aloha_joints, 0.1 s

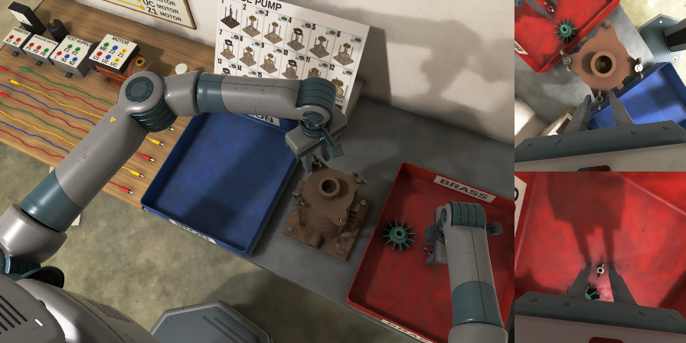R joints 82 49 -97 75 -92 76 -89, 681 -428 840, 0 0 -100, -90 -43 0, 42. L joints 96 0 -89 67 94 -93 -46, 666 -90 1035, 0 0 -100, -92 39 -1, 42. Torso joints 719. Base. Camera 272 -333 1980, 28 33 -90, 57 -81 -12
[1.669, 0.007, -1.555, 1.170, 1.649, -1.615, -0.803, 0.33, 1.428, 0.860, -1.695, 1.311, -1.600, 1.321, -1.550, 0.33, 0.719, 0.000, 0.000, 0.000]

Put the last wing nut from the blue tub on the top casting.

[1.672, 0.004, -1.554, 1.164, 1.650, -1.617, -0.804, 0.33, 1.427, 0.860, -1.695, 1.310, -1.600, 1.320, -1.551, 0.33, 0.719, 0.000, 0.000, 0.000]
